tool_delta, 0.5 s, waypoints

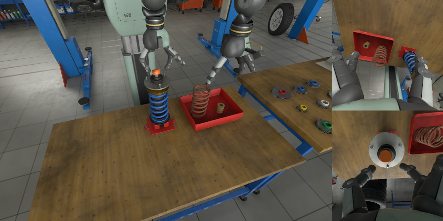R -39 312 545, -1 100 0, 95 1 30, 56, tips 0 -38 145, 23 102 129, 0 36 146, -23 102 130. L 214 315 481, 0 100 0, -90 0 -43, 126, tips 0 76 145, 23 -102 129, 0 -74 146, -23 -100 131. Base. Camera 686, -1 72 70, 100 2 0

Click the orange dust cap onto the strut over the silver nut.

R517501491500500499499t500500500i500500500m500500500r500501499 L500500500500500500500t500499500i500500500m500500500r500497498 B500500500
